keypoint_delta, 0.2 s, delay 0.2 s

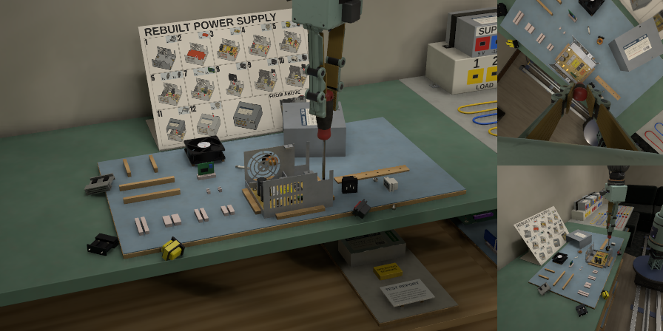R 127 584 1390, -2 100 1, 63 0 78, 30. Base. Camera 816, -2 46 89, 100 3 0

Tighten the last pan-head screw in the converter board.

R499500508523499496474499498 B500500500
